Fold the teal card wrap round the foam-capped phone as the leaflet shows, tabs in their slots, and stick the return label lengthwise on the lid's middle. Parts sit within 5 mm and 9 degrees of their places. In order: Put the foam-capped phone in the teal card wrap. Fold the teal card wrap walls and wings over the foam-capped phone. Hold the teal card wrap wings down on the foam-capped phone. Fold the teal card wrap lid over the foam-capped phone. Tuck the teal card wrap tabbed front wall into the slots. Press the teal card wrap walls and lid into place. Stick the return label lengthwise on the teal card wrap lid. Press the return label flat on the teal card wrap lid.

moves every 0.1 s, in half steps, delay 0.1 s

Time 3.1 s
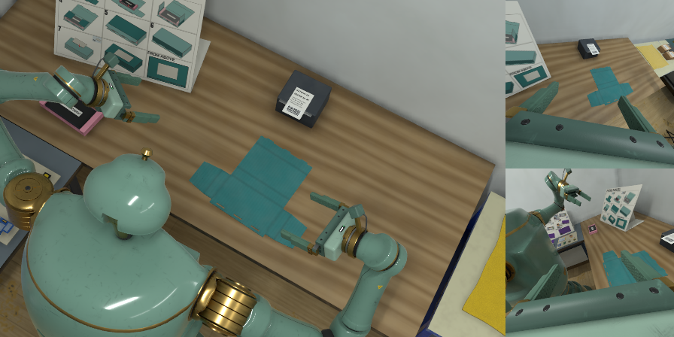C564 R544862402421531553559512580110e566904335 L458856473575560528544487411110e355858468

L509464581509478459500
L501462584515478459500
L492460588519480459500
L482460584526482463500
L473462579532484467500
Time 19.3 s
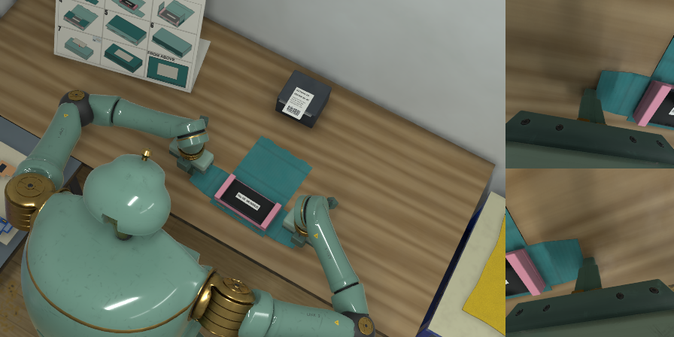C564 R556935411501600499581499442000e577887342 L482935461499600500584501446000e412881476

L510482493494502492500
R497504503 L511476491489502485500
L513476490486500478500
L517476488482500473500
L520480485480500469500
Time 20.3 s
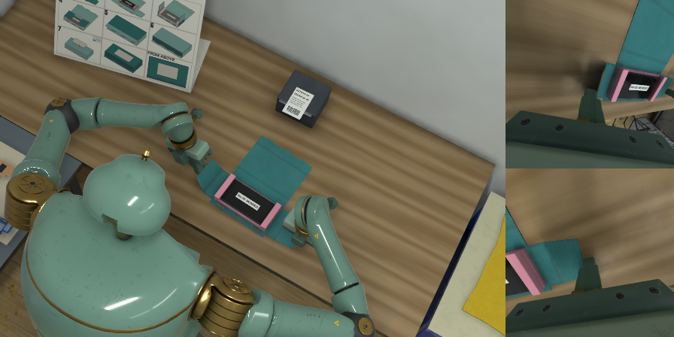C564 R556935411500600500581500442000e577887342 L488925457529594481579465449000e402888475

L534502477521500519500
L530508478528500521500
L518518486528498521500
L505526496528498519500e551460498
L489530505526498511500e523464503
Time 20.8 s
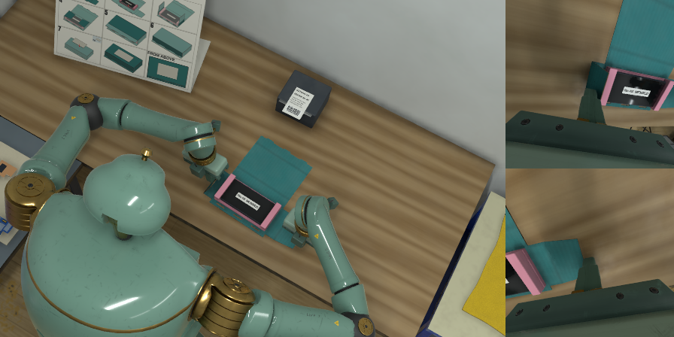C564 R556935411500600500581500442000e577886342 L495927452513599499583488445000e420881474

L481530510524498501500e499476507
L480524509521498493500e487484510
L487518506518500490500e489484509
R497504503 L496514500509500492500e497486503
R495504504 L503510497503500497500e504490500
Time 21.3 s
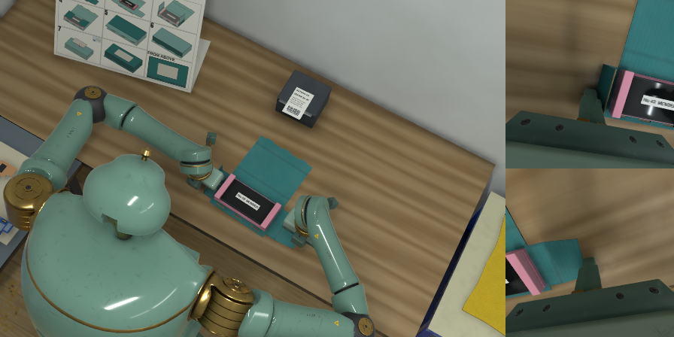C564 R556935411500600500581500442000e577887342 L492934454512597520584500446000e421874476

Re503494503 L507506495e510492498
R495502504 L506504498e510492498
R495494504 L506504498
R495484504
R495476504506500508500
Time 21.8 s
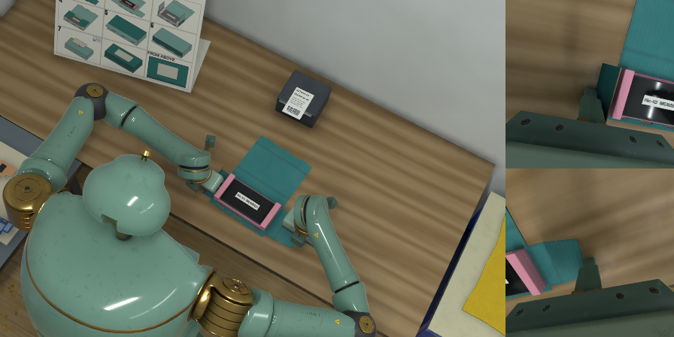C564 R556935411501600500581499442000e578885343 L492935453513597522584501446000e422871476

R492474506511500515500
R490476507516500522500
R486476508517500525500
R483478512518500527500 L504504498
R480480513518500527500
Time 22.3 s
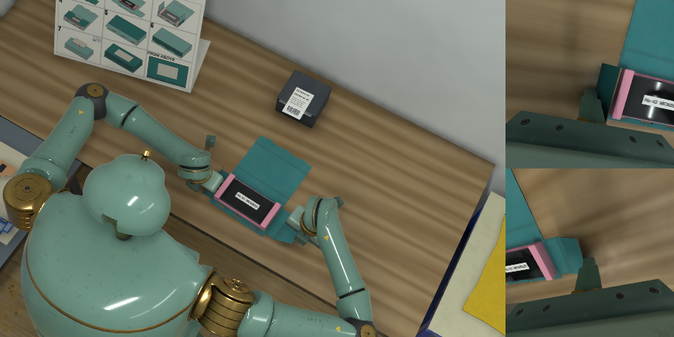C564 R554929412487599509580516442000e578883337 L492935453513597522584501446000e423871476

R480486513517500523500
R477490517512500517500
R471496519501500502500
R466500523492500486500 L502504499
R465508526489500474500
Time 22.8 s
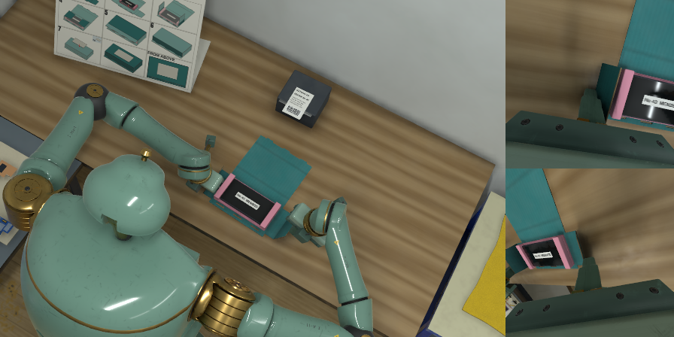C564 R549924416473594519576534445000e577885335 L492935453513597522584501446000e422871476

R471506523490500467500
R484516520491500465500
R503524516492502466500e502490556
R525530513500502474500e505484522
R536530513508502479500e507486495
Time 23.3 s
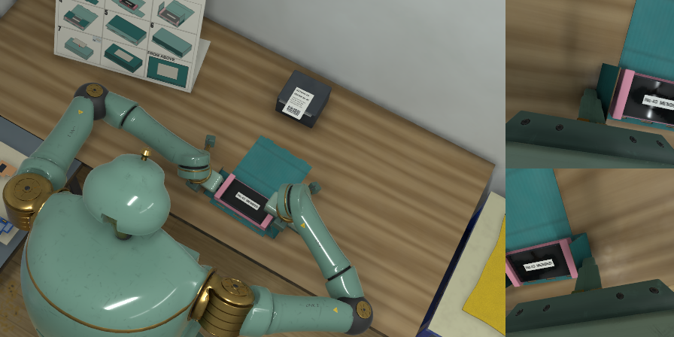C564 R544928421500599510582506442000e577886353 L492935453514597521584500446000e422871476

R537524515516502482500e506490482
R529516516518500486500e503496481
R515508511
R506502504
R503500501502500499500
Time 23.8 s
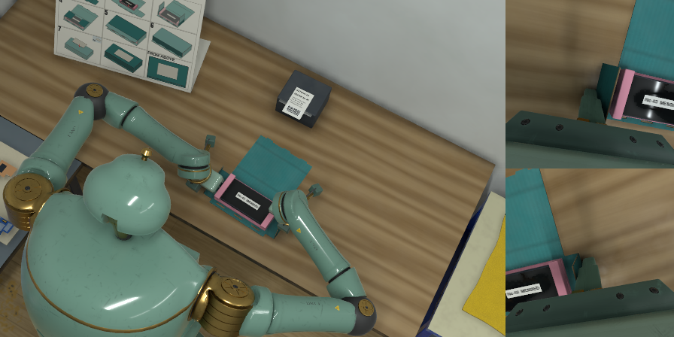C564 R551934425515597520582500442000e578884351 L492935453514597521584500446000e422871476

hold
hold
hold
R497504503500498500500 L500504500
R492508508500496500500
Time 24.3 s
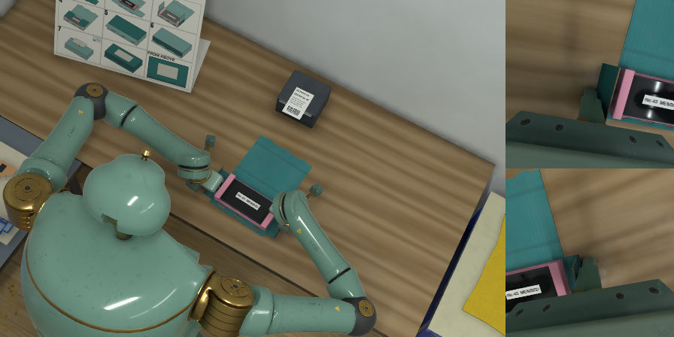C564 R552934425515597521582500442000e578884350 L492935453514597521584500446000e422871476

R491506508 L504504498
R489502509e500496515 L507504497e512492497
R491498508e503490512 L509500496e513484499
R495492504e504488509 L508494494e511484500
R493486503 L508486494
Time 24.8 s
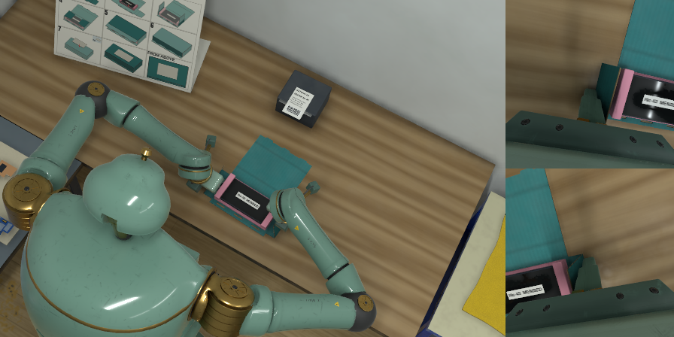C564 R550934427515597521582499443000e578884353 L493935453513597522584501446000e423869476

R489480505 L508480494
R485480506 L512478493
R483482507 L515482489
R482488508 L519486488
R482494510e500494520 L520490487
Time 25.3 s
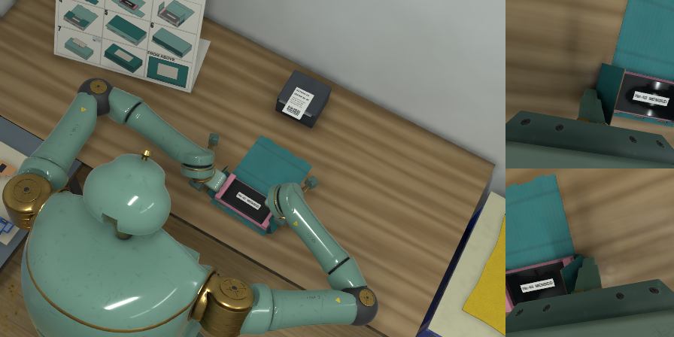C564 R548929429515596521582499443000e579882356 L494930452513597522584501446000e425866476

R481498510e499492522 L522496486
R487500510e499494518 L517502488
R507498495 L494500502
R523492482501500502500 L476494515
R516482487505498507500 L481482512503502492500
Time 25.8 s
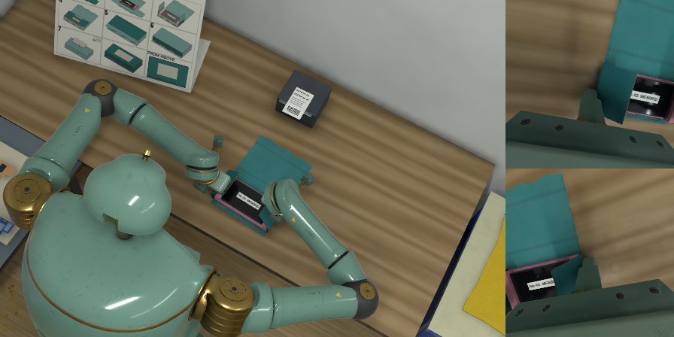C564 R547928429515597521582500443000e579880359 L496929451514597521584500446000e428865475

R498476501510496513500 L501474497504504485500
R481484512513492520500 L519480488505504481500
R471492519518492527500 L529488481507504480500
R468496522520492531500 L532494478509504481500e518500492
R472498521522490530500 L530498478511504480500e523484492
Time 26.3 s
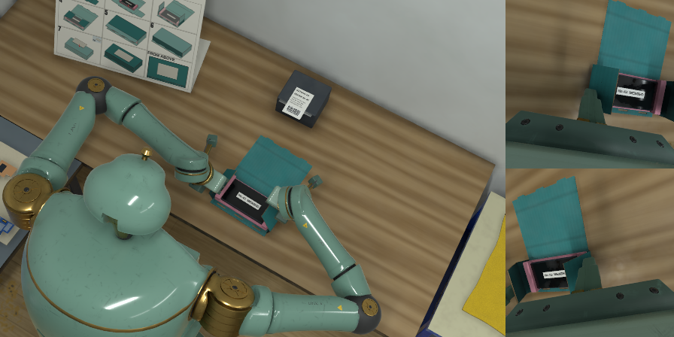C564 R544925431497594533584521449000e580880351 L499925449528592526581491443000e425865476

R475502517522490530500 L524502481513504484500e528476490
R476506515522490530500 L521504482513502490500e536474487
R479506511522490530500 L516506482508500494500e535480485
R481508506519492529500e489522463 L514508481504500498536e529488486
R486510504515494524500 L518506475500500500500e533486481
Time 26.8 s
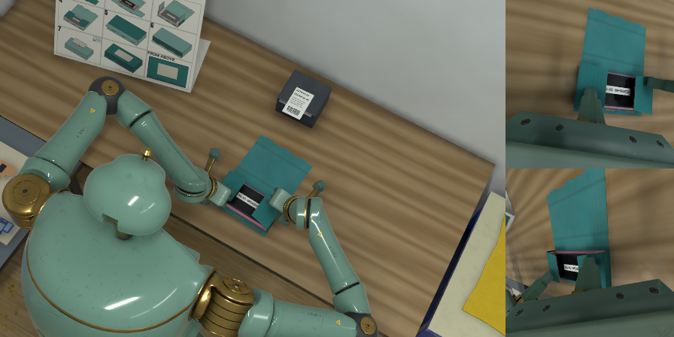C564 R538926436468582548578552464000e578884341 L505926444538586534579488440000e433859473

R492512501512494517500 L526500469500500500540e542478476
R497508499508496509500 L529496466500500500540e545474472
L532496467500500500540e544474470
L530498470501498502540e545482468
L529500472502496506500
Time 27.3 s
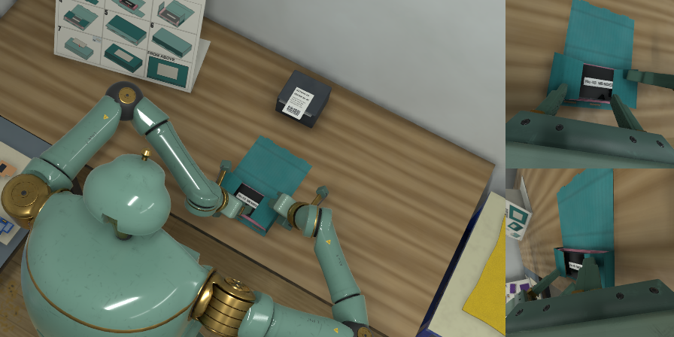C564 R536927436458573553572563471000e576887336 L513926436538586534580489440095e444854467

L516500482
L506498493
hold
hold
hold
L505510502505496507500
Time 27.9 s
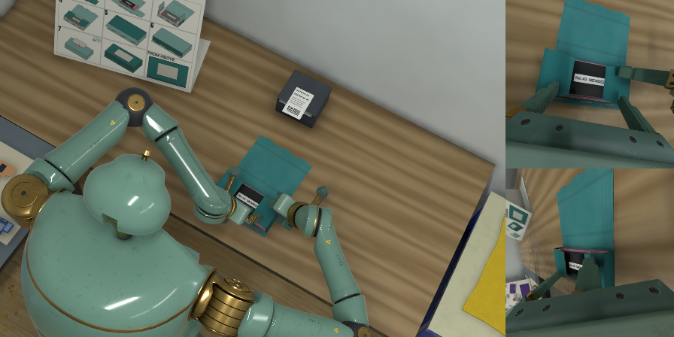C564 R536927436458573553572563471000e576887336 L516926433535586536581491442109e450853462

R500502500497496497500 L511520504510490513500
R503488501496478486500 L510518502507492512500
R511474506496458476500 L507514501502496504491
R523470518496448469500 L502512504500498500500
R538478532493446468500 L500512504500498500486
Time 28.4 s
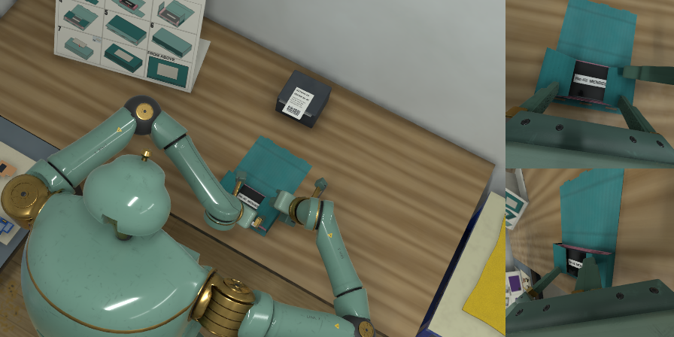C564 R537924436457578545582555482000e577886341 L518927433527587542584500445106e455852457

R549488544494446470500
R556496554496444469500 L500510504501500502500
R552502560495446467500
R545508565495446467500
R533514573495446467500 L500512504
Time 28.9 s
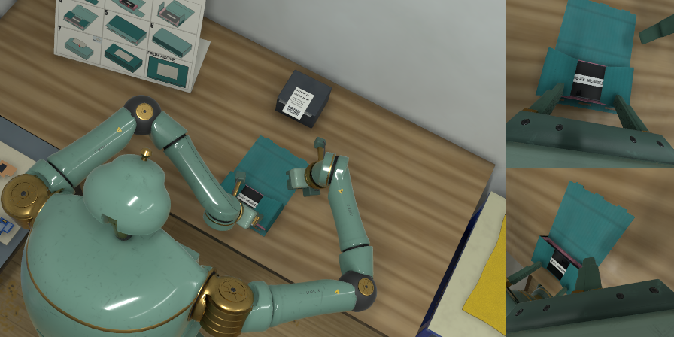C564 R549921449465591520592530526000e578879366 L518928433528587541584499446092e455853457

R522518577497446467500 L500514504
R518522582497446468500
R516524584497446468500
R515524587497446467500
R515522581497450468500 L498514505
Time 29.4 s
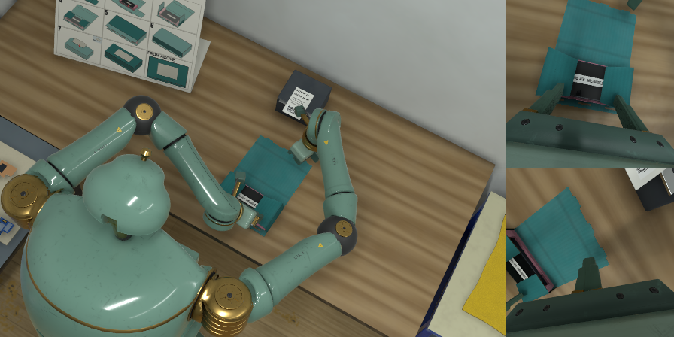C564 R556926469485599503573509568000e565869395 L518928433528586541584499446092e455853457

R508528549499468478500
R503534516501488491500
R500534500
R500526500
R500520500
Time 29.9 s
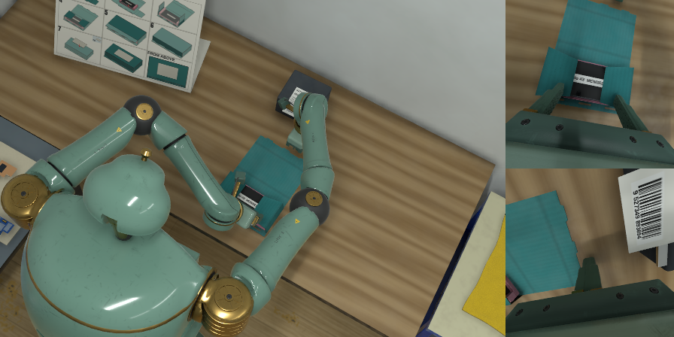C564 R557933479500600499556501583000e552869408 L518928433528586541584498446092e455853457

R500514500
R500510500
hold
hold
R493508494
R486506488500504500500
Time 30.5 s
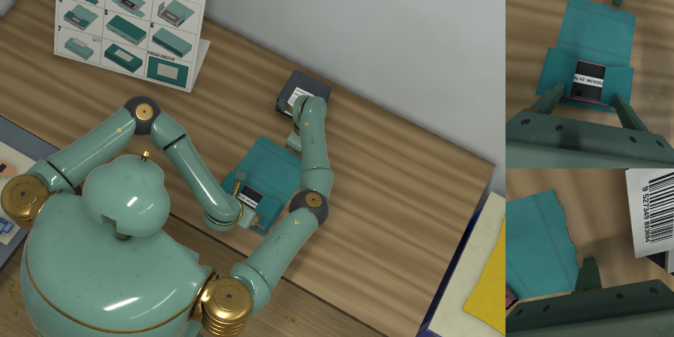C564 R557935479500600500556500583000e552870408 L518928433529586542584498446092e455853457

R484506483
R487506484
R492504491
hold
R496498495
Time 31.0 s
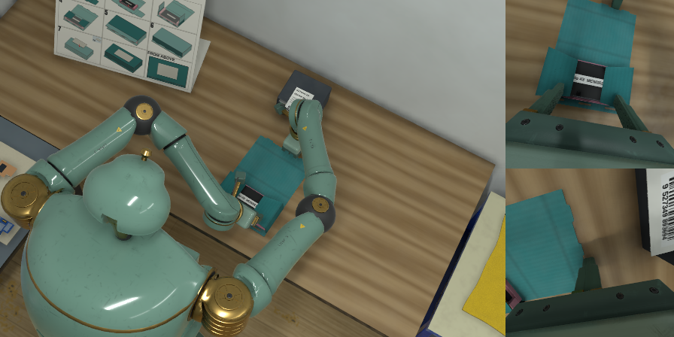C564 R555935477501600501557499582000e556871405 L518928433528586541584498446092e455853457

R496492495
hold
R496498495
hold
hold
R496486495495500504500
